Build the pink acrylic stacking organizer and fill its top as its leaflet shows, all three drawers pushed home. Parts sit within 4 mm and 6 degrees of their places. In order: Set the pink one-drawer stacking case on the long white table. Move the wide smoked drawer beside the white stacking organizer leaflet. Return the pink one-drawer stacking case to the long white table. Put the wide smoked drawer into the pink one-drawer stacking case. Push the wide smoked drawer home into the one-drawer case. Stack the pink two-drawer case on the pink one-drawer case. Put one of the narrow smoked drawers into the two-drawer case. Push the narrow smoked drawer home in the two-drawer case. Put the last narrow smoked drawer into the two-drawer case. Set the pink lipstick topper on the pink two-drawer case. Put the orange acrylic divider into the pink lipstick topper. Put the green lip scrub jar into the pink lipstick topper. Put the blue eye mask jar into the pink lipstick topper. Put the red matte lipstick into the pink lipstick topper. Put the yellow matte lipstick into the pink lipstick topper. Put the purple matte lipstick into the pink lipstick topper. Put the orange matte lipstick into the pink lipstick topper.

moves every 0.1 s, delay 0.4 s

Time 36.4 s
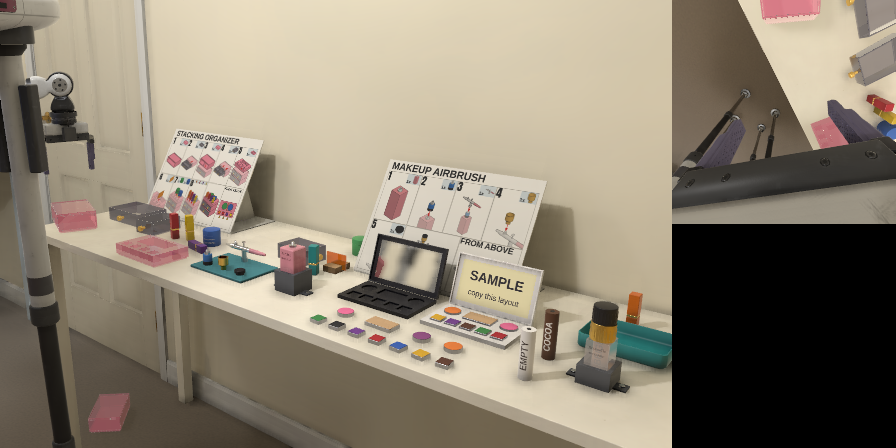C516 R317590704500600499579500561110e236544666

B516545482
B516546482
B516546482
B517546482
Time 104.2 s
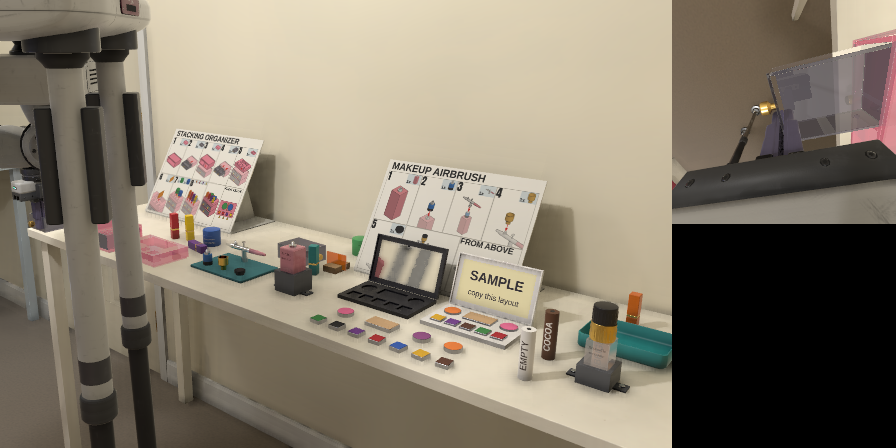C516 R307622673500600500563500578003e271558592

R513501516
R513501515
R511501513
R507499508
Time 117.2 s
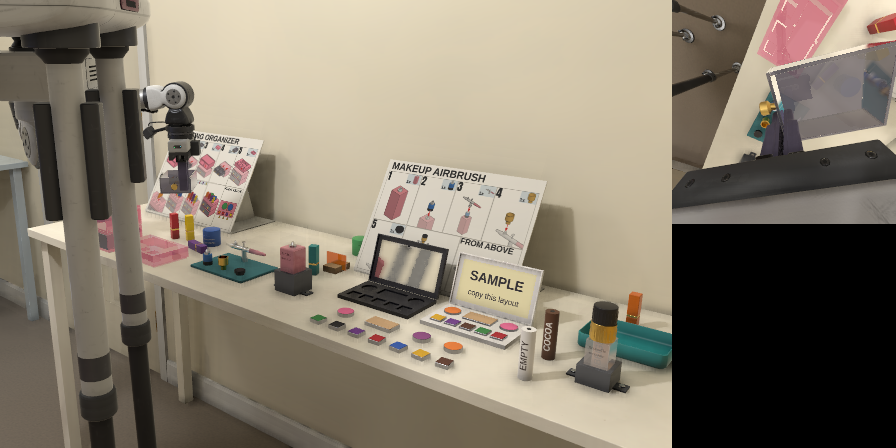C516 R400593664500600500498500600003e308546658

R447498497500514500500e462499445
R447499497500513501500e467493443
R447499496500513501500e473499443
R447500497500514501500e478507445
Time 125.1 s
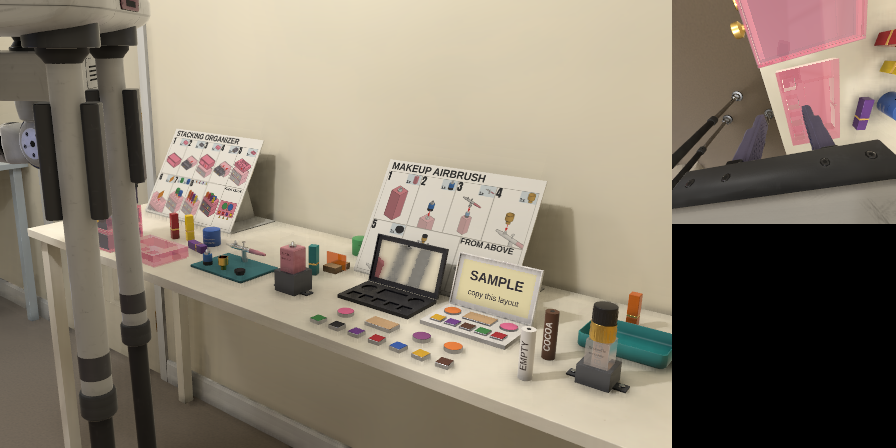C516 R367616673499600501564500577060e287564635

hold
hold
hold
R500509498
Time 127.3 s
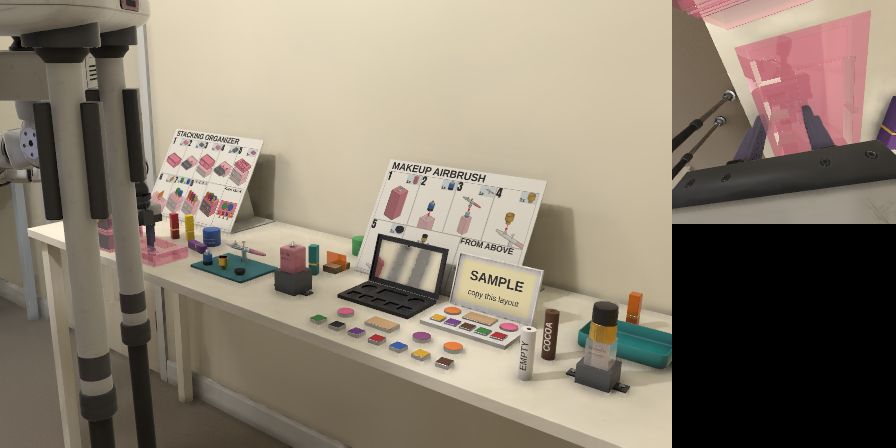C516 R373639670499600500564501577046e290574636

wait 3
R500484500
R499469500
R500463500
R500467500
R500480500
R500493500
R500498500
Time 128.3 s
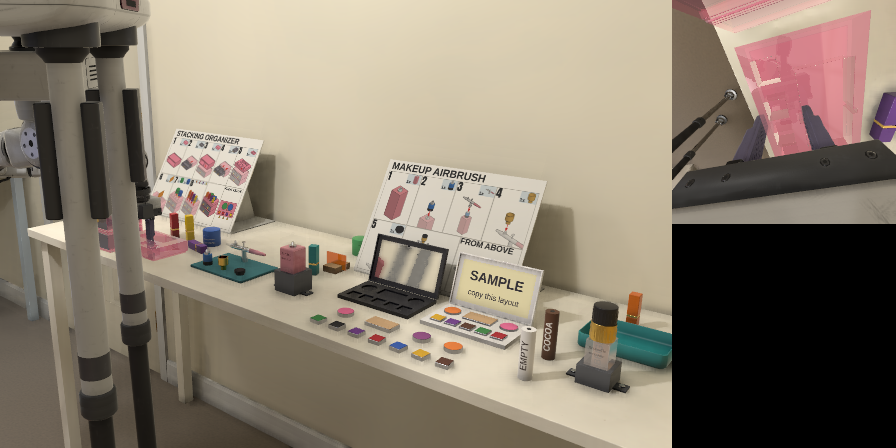C516 R373633670499600499564501577046e290571637

hold
R500497500
R500487500e498499499
R499475500
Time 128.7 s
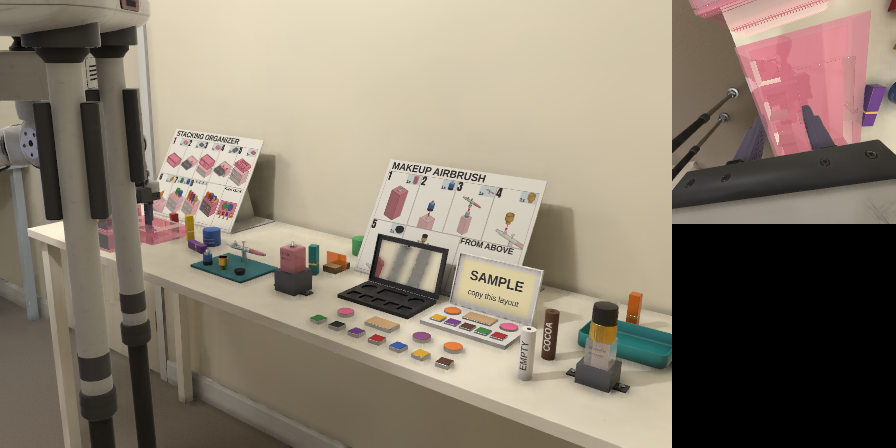C516 R373624670499600499564501577046e289566638

R497463502
R494457505
R485460512501500500500
R476467521e490474489
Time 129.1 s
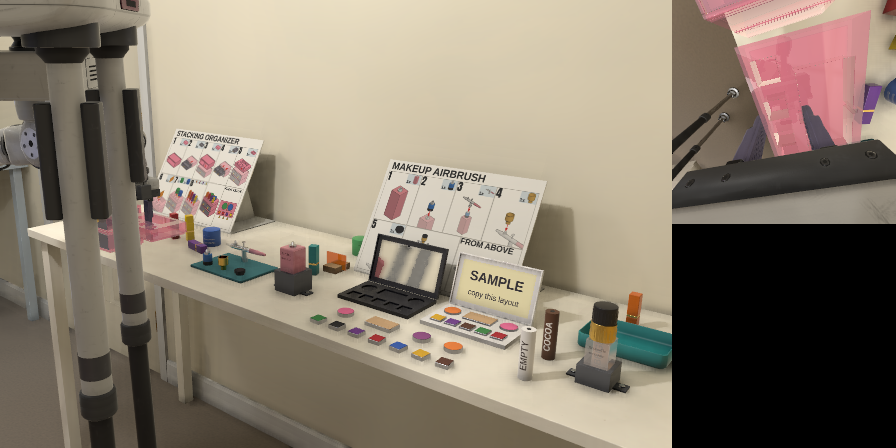C516 R373619670499600499564501577046e289565638

R469476527e488471485
R465484530501499499500e489480485
R464491532501498499500
R463496533
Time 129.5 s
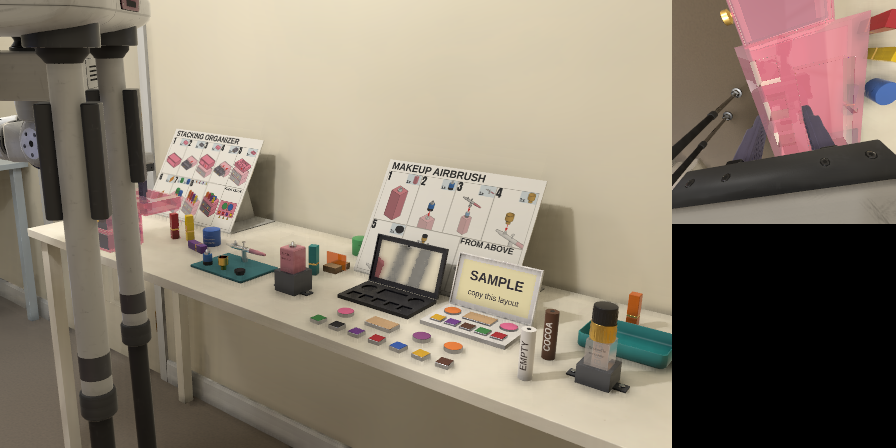C516 R367603675499600500564501577046e286555636

R463499532501499500500
R463500532501499500500
R466505530501499500500
R471512525501499500500
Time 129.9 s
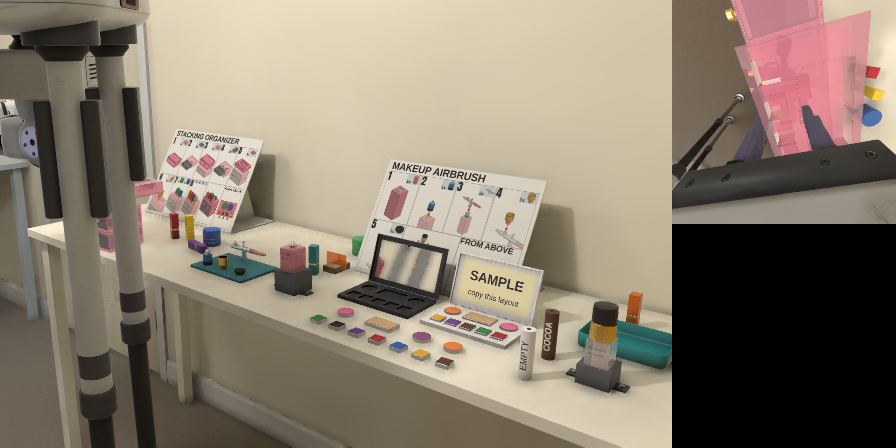C516 R351598689500600500563500578046e283550630

R482517516
R493517507
R500511501
hold
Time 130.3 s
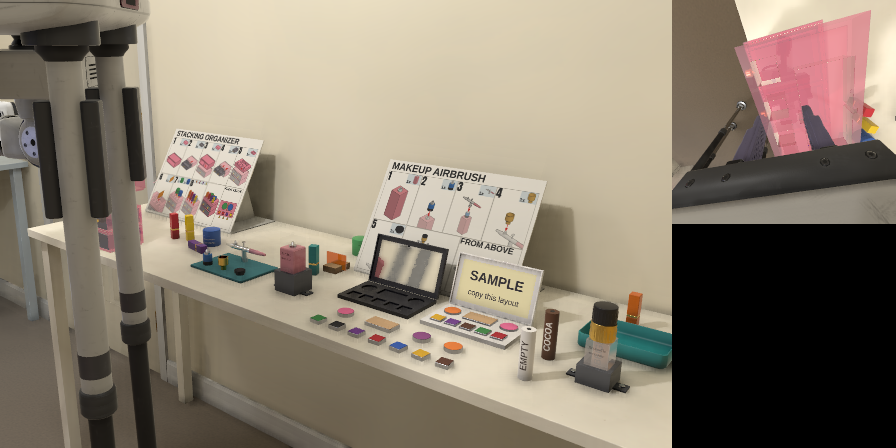C516 R336601701500600500562500579046e282551629

hold
R500498500
R500499499
R501501496
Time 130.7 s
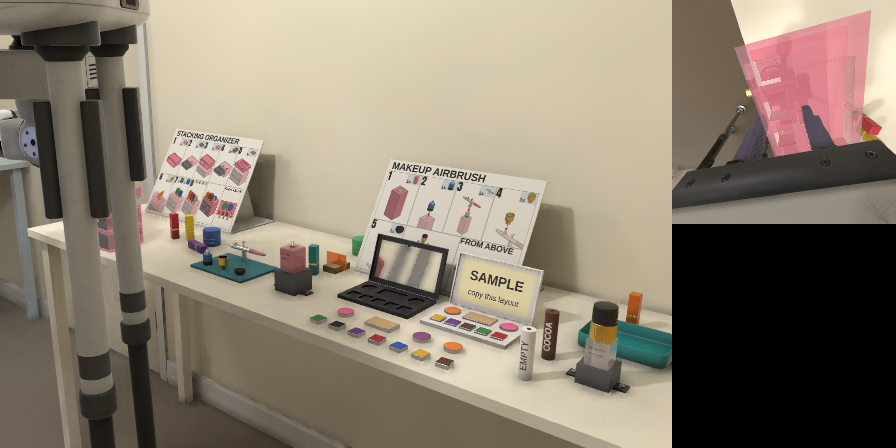C516 R334607703500600500562500579046e282553629

R503503492500499499500
R504505490
R503505491
R502505495
R501506498
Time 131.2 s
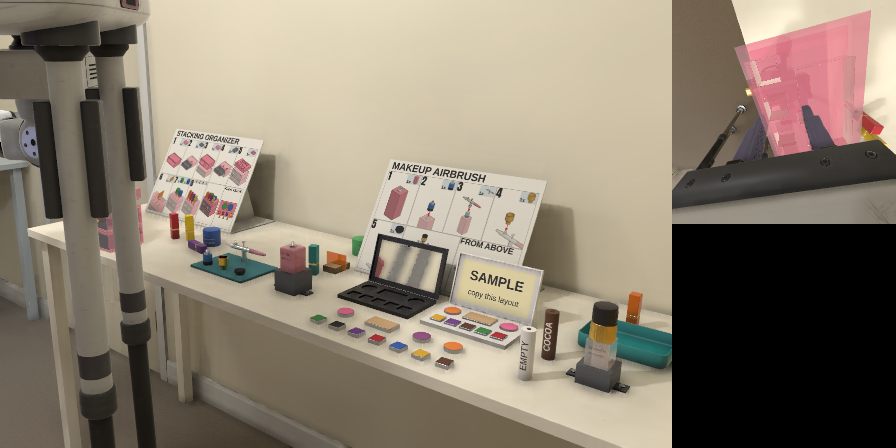C516 R334607702500600500562500579046e282554629

R500506499
R500506499499500500500
R500506499
hold
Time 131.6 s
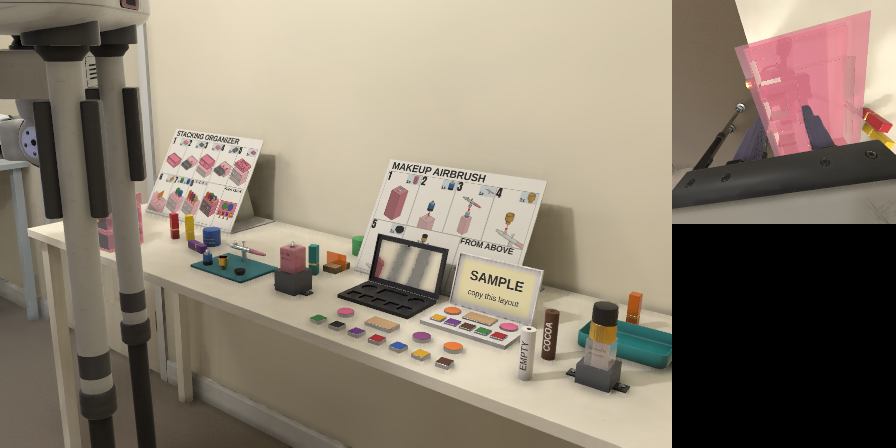C516 R335610699501600501561499579046e281556626

hold
R500503499496500502500
R499501500495500503500
R499499504495500503500
R498498508496500502500e507500513
R498497510e506499511
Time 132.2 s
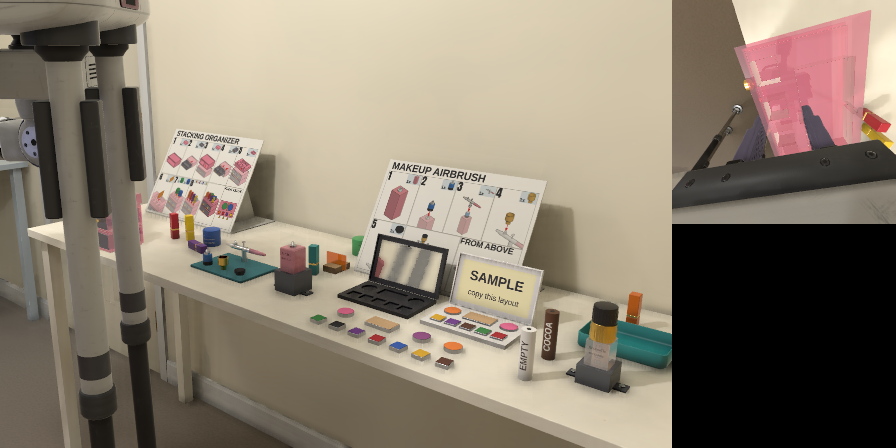C516 R335611699502600502561497579046e281556626

R498497509e505497509
R499497506
hold
hold
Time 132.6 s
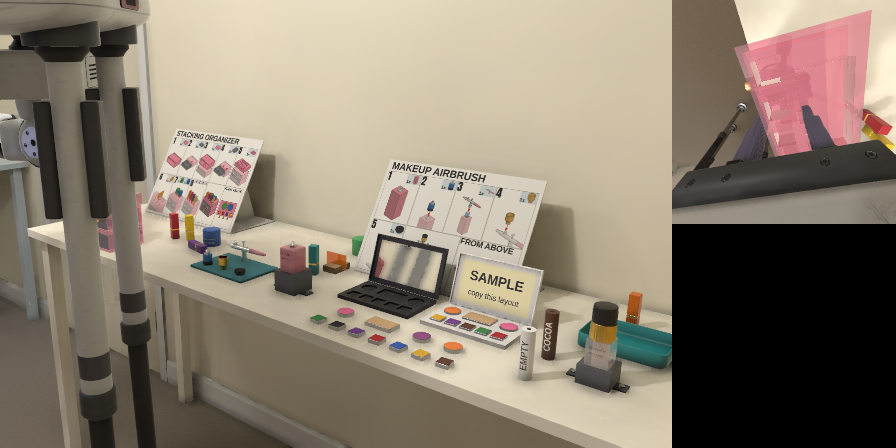C516 R335610701499600498561502579046e283555630

hold
R499492499502501498500
R498487499503501497500
R499490499
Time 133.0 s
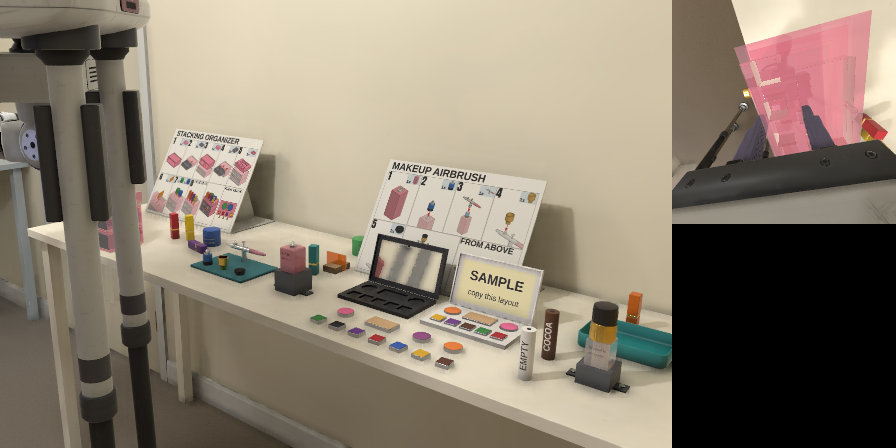C516 R334609703499600497561503579046e283554631

hold
hold
hold
R500500495
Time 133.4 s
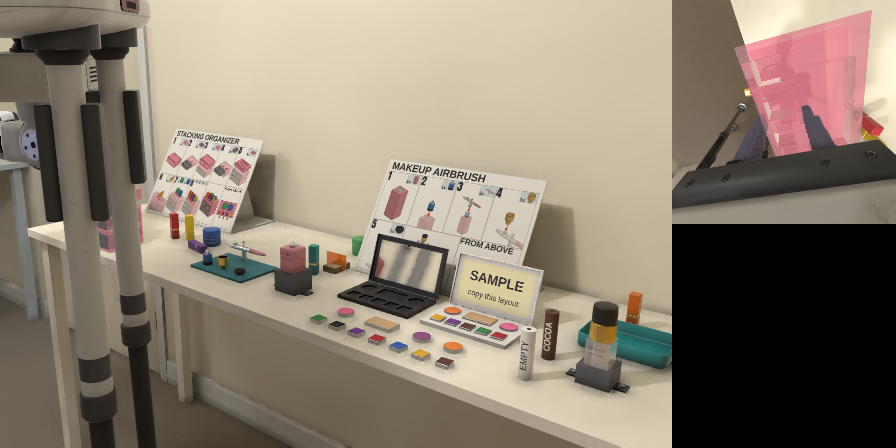C516 R334607703501600499562501579046e282554630

R501502491
R501503490500499500500
R501503490
R500505494
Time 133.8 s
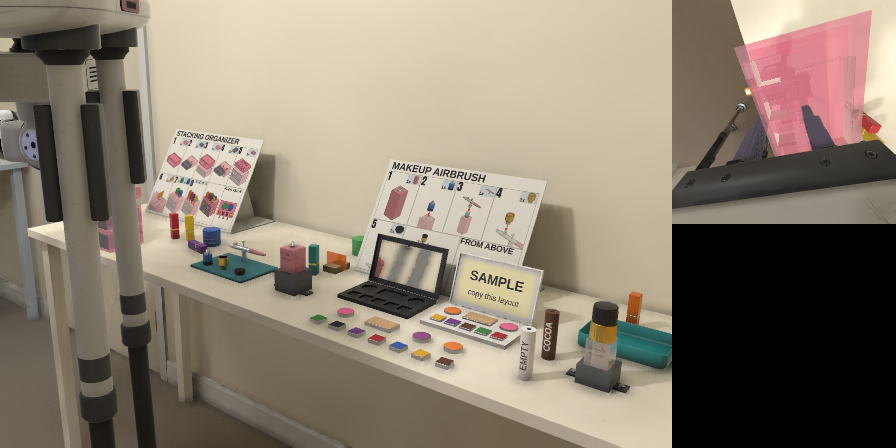C516 R334606703501600499562500579046e282554629

R500506498
R500505500
R501504500
hold
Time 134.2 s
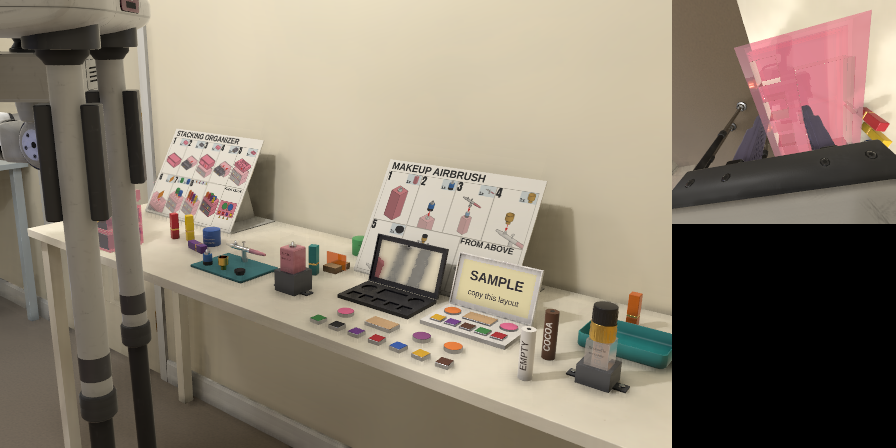C516 R334609699501600499561501579046e281555627

hold
hold
hold
R499501500501500501512
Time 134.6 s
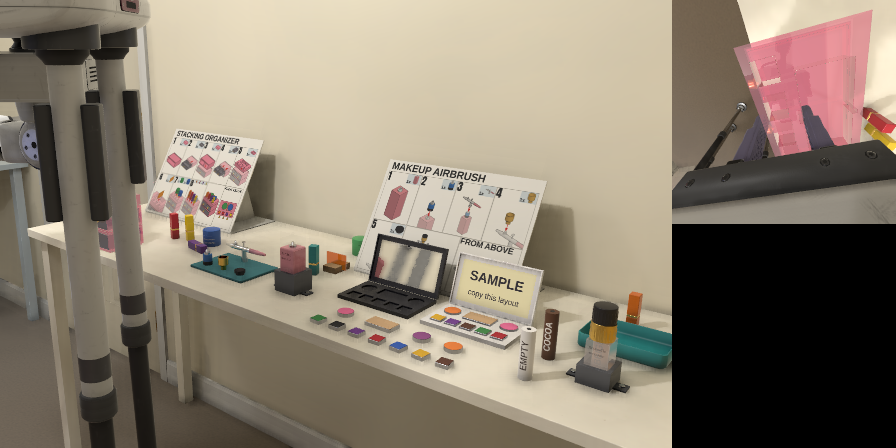C516 R335611698500600499561501579046e281556627

hold
hold
hold
R500501500
hold
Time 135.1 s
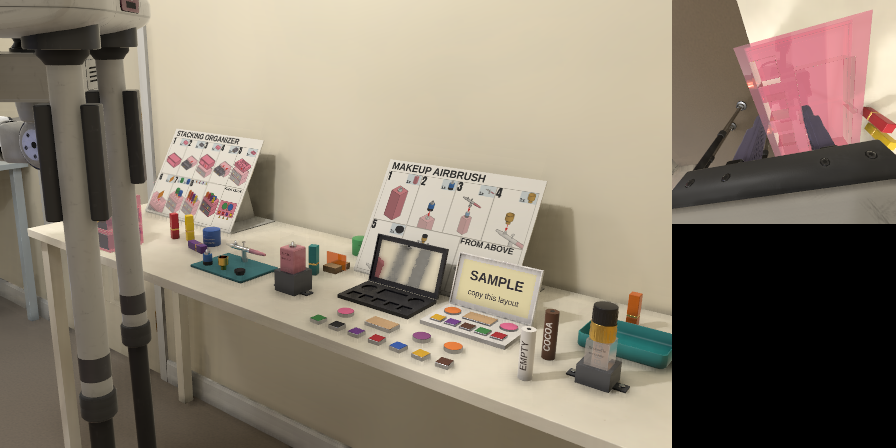C516 R335611698501600498561501579046e281556627

hold
hold
R500486500
R501473500
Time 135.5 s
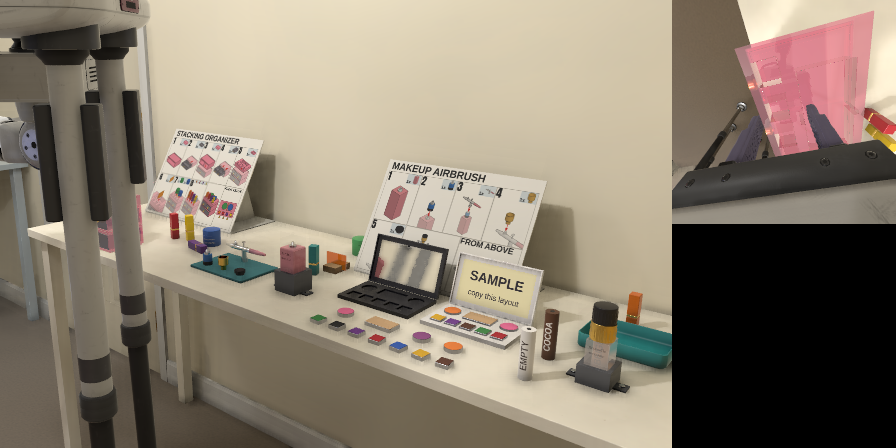C516 R334611698501600499561501579058e281556626

R509470498
R519476495500500500496
R534489491
R547501487500500500493e511503520
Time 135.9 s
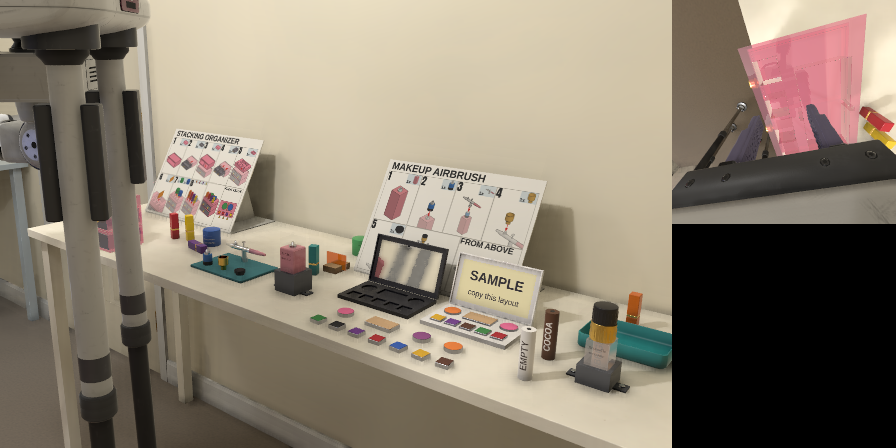C516 R335606698501600499561501579058e281553627

R552506485e515507523
R553506485500500500496
R553506485
R553506485500500499497
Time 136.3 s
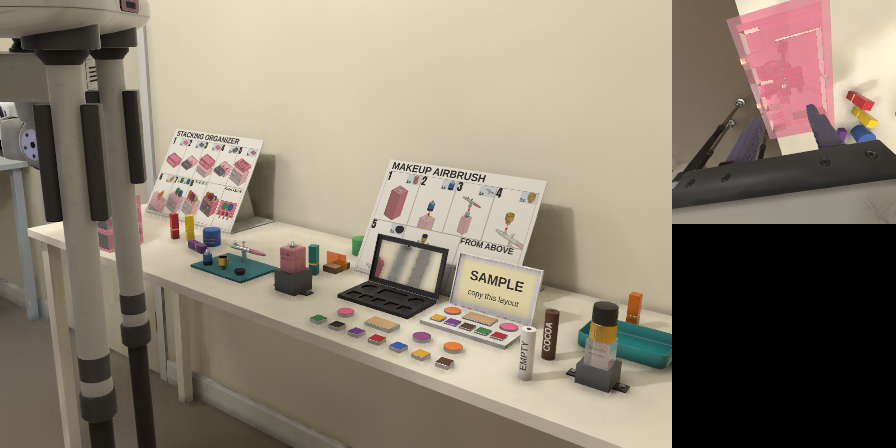C516 R349600695500600499561500579053e284550633

R553506485
R553507485500499500497
R552507485
R553506485e538504530
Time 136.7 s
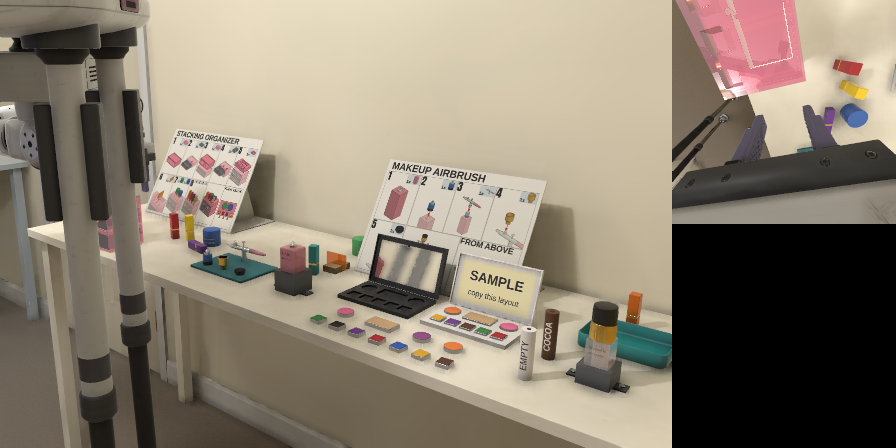C516 R369602689500600500561500579046e291551642

R553506486e542505529
R553506486500500499495e542504526
R552506485e546503523
R553506485500500500497e549501522
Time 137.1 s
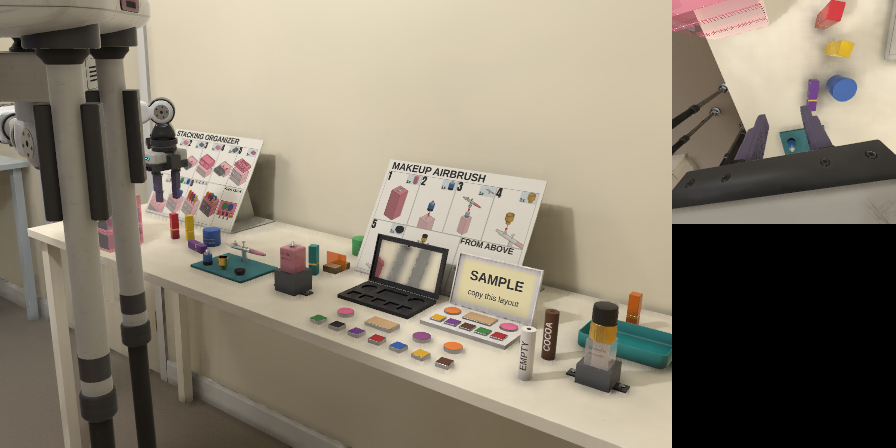C516 R395606682500600500560500580043e308552659

R553507485e552504519
R553506485500500500497
R553505486
R552507485
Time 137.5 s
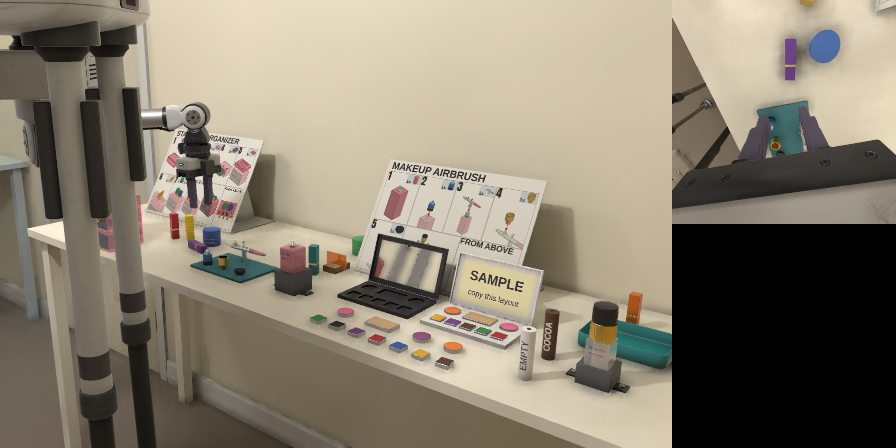C516 R419608676500600500560500580035e329552670

R552506485
R553506486500500499495
R553506486
R553506485500500500497
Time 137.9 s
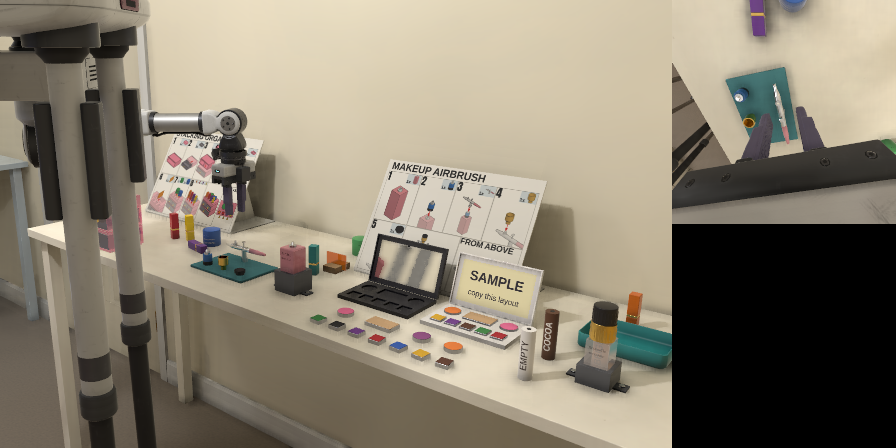C516 R442611670499600500560500580032e352554675

R553507485
R553507486500500500497e551505487
R552506486e552507483
R552507486
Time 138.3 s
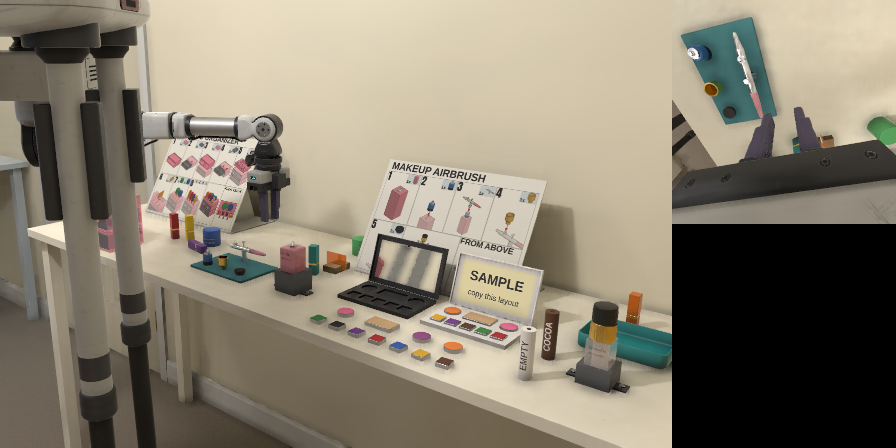C516 R465614664499600500560500580024e376554674

R550511486
R545517488
R529521493
R513522498501500499497
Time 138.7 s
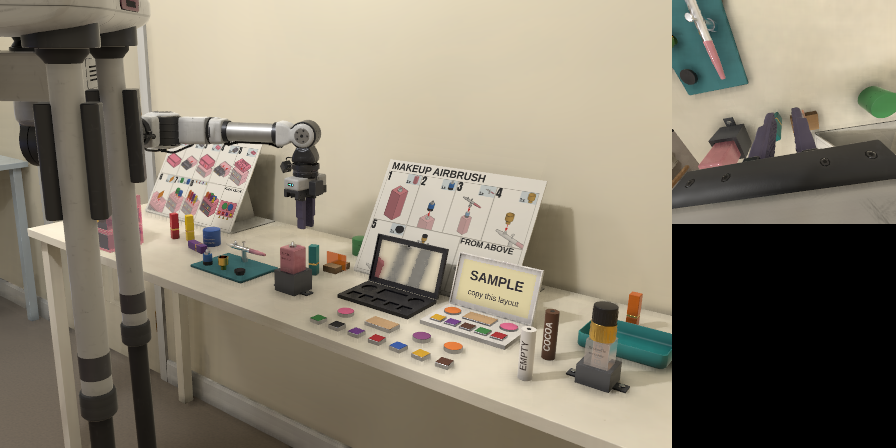C516 R488617658499600500560501580021e399556667

R503514501
hold
hold
hold
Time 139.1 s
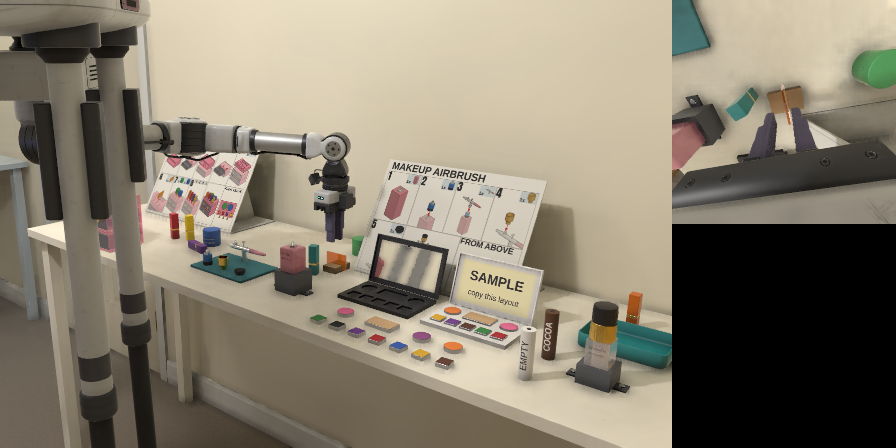C516 R501624654499600500560500580021e412559660

hold
R500500500
hold
hold
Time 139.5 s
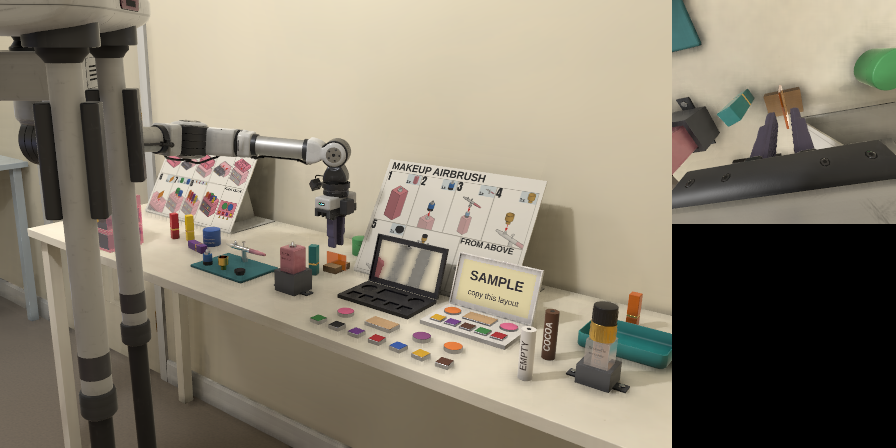C516 R502626654500600501560499580018e412561659

R501506499
R501513499499501500500
R501519499
R500521500
R500514500
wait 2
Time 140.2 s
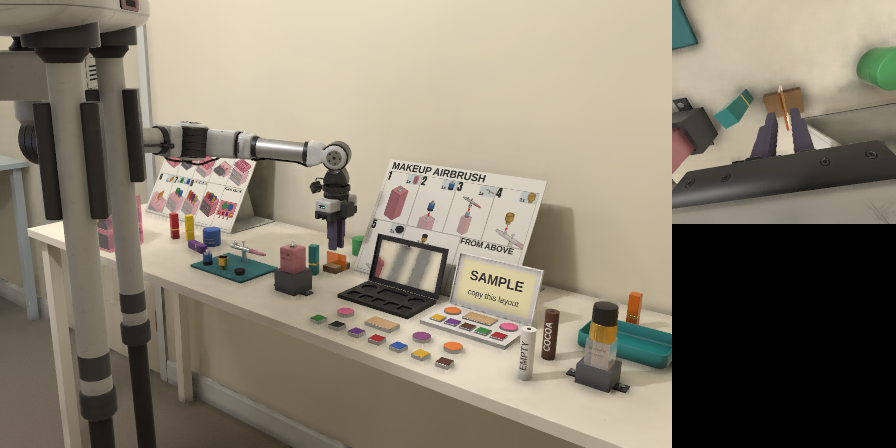C516 R502629654500600500561500580018e412562659

R500500499500500500482
hold
hold
hold
hold
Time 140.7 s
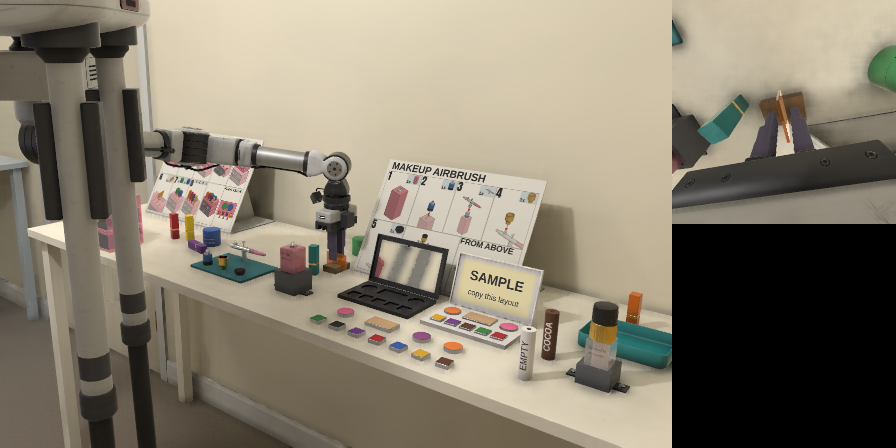C516 R502634654500600500561500579018e413565658

hold
hold
hold
R500484500
